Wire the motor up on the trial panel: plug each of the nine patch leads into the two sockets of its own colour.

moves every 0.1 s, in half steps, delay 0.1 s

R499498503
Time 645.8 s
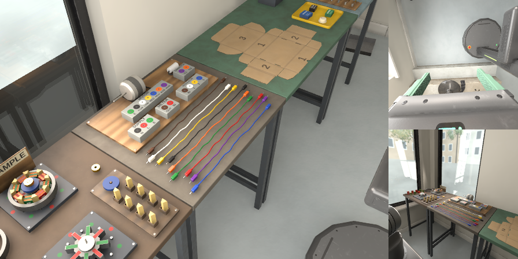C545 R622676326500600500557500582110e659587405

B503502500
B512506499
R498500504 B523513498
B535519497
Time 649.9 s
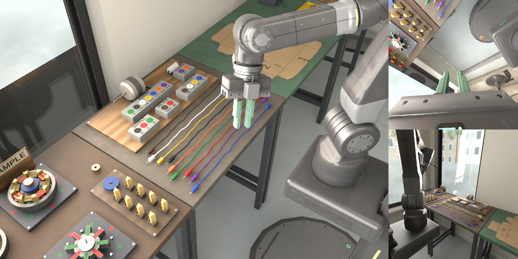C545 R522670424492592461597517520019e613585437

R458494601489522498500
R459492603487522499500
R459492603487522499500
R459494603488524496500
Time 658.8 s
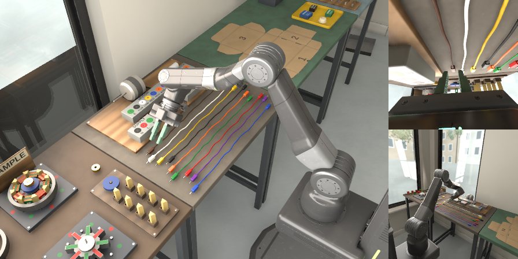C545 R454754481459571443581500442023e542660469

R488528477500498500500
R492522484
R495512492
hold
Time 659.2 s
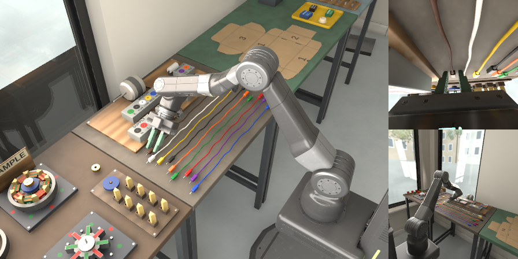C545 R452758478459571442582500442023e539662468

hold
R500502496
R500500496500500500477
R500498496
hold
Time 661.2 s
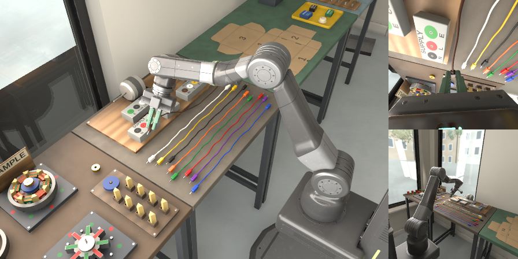C545 R453735488468587463593522471011e547654461

R516482532530478507500
R515490531531478504500
R517492530531478504500
R520490530532478505500
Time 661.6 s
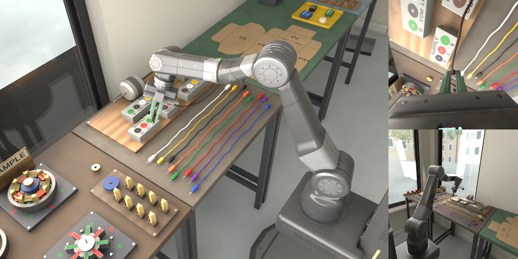C545 R456732495469593478595530492011e551651459

R520492530532480505500
R517490530529480505500
R518492529529478505500
R520492530532478505500
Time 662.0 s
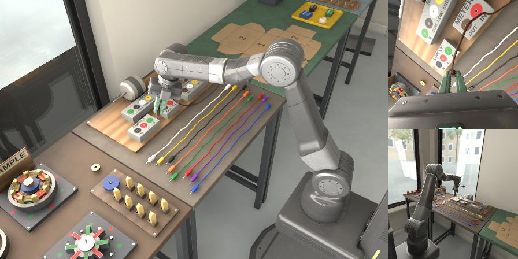C545 R460730501468594495593533514011e555649456

R518492529532478505500
R518492529531480504500
R520492527531480504500
R520494527530478507500
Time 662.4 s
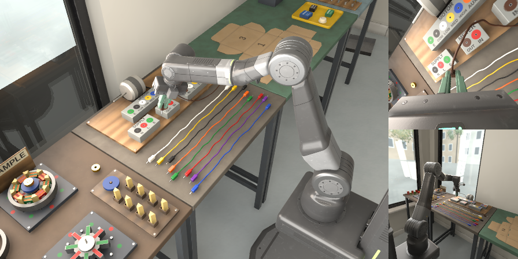C545 R463729508464593511588530537011e560646454

R520494527530478507500
R520494527532480505500
R520494527532480505500
R522494526531478504500
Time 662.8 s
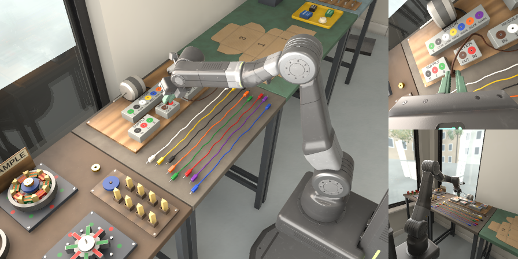C545 R467728513457587526579523556011e566643452

R519498526529478505500
R513506527530478507500
R501524528530480507500
R489538526529482505500
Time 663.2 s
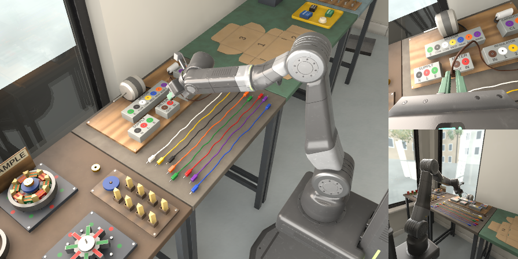C545 R470729520449578536568511573011e568642452

R476548525524484504500
R468548523518488502500
R470534520509492503500
R476516515
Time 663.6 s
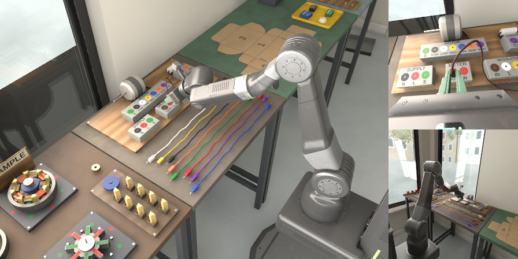C545 R464739525443571543560500580011e559647457

R489502509
hold
hold
hold
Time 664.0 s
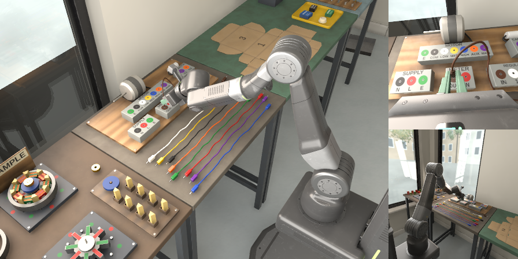C545 R462740526442570542559500581011e558647458

R502502499
R502506499501500497500
R502514499
R502520499
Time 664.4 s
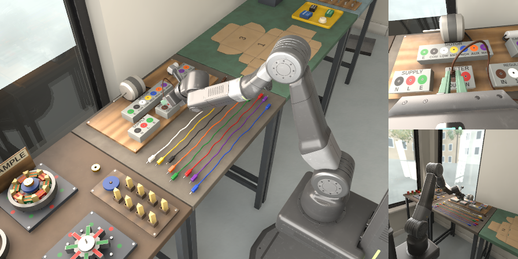C545 R462741526443570542559499581011e557648458

R502514499
hold
hold
R503512501
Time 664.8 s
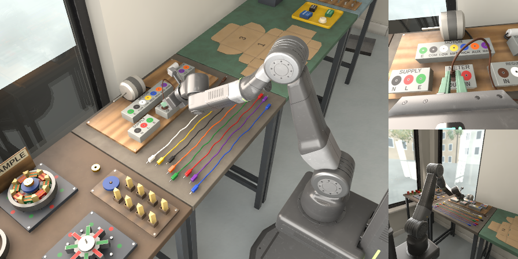C545 R462743526443570542559499581011e556648459

R503524501
R503530501
R503532501
R503528501
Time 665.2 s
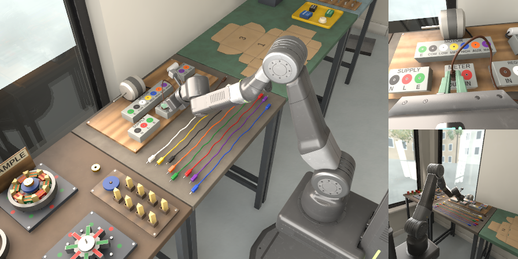C545 R462745526442569543559500581011e555649460

R503526501
R503516501
R503504501
R503500501498502497500
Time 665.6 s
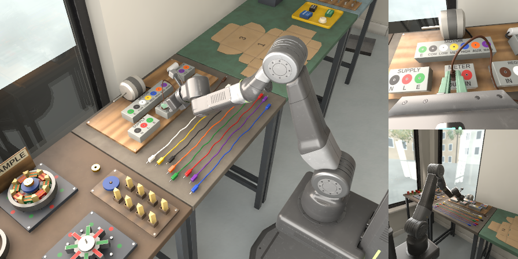C545 R462745526442569543559500581011e555649460

R503498501
R503496501
hold
hold
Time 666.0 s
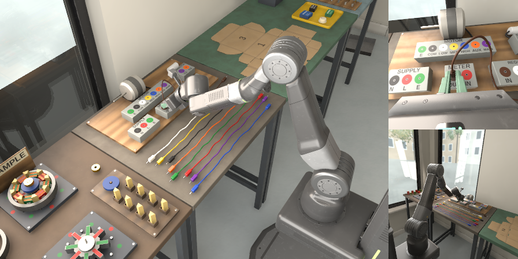C545 R462745526443570542559500580011e555649460

R504500500
R504504500500500500510
R503504501500500500508
hold
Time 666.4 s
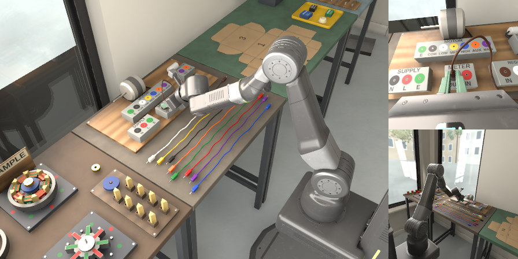C545 R462745526442570542559500581011e555649460

hold
R502502499
hold
hold
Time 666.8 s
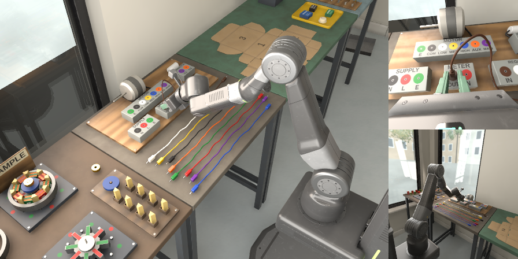C545 R462745527443570543560500580019e555649460

hold
R513484491
R527468483
R538444473501498497500
R543430470502494492500
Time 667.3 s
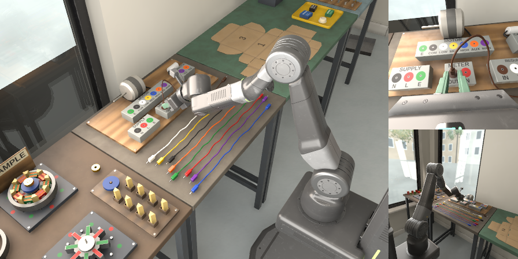C545 R466741524443570543559499580019e562645456

R543414467503490486500
R543408470502486482500
R544412483504482476500
R547424498505480471500
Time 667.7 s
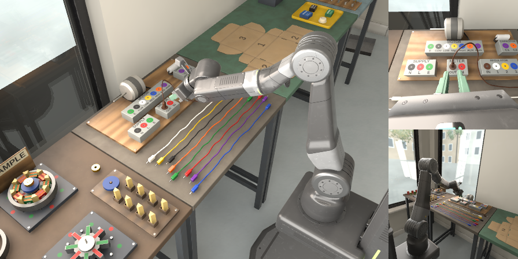C545 R475723518447575539552492585019e576639448

R545450518505478468500
R542478535505478468500
R537498545505478468500
R537504550507478470500
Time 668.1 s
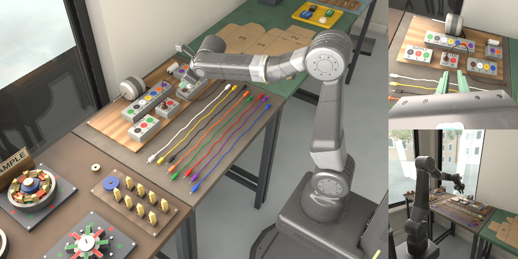C545 R484714523459584535534478592019e578639450

R538506552507478470500
R538506552507478470500
R535506551507478470500
R535506551507478470500
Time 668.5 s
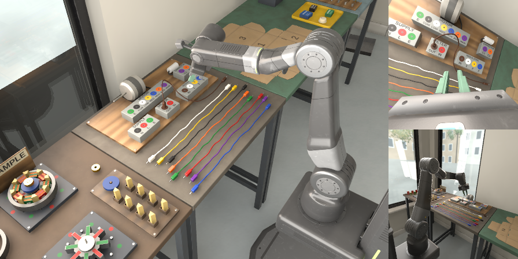C545 R491716534474591533512469594019e573641456

R537506550508478468500
R537508550507478470500
R537506550507478470500
R537506550507478470500
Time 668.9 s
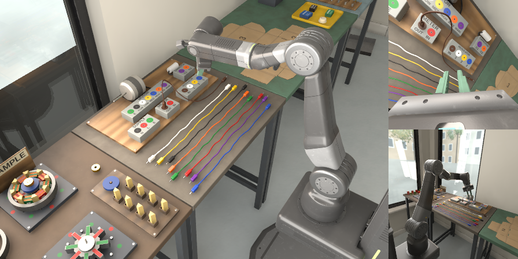C545 R499718545489593534488465593019e568644462

R536506548507476470500
R535506551507476470500
R537506550507478470500
R537506550508478468500
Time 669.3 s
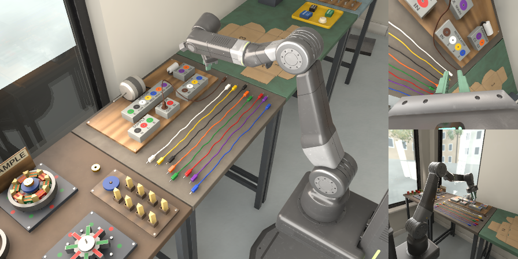C545 R506719556504593537464466587019e564647468

R537506550508478468500
R535508547507478470500
R533516543507478470500
R529526538507478470500
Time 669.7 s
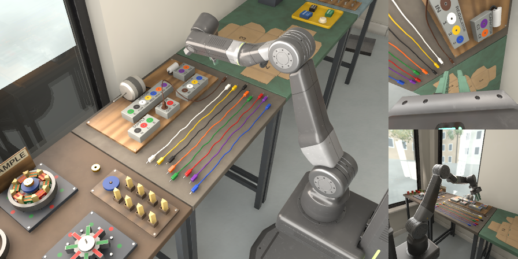C545 R514721566518588544443473578019e561651473

R522540531507478470500
R518552524507476470500
R511566514507476470500
R506576506508478471500
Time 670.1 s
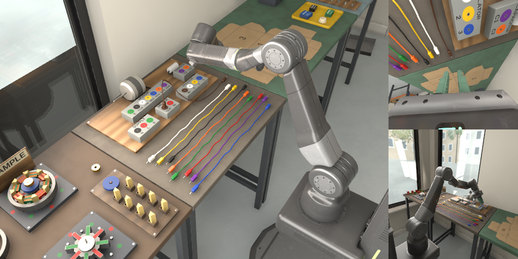C545 R518731573529580552426485565019e556655477

R503576501507480474500
R502566499505484478500
R501548497503488486500
R501532497502492492500
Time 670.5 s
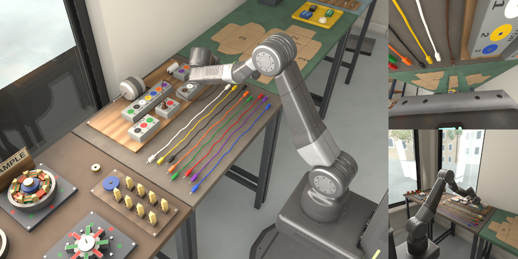C545 R519746573536572559416498555019e551659481

R502514499501496494500
hold
R502498499
hold
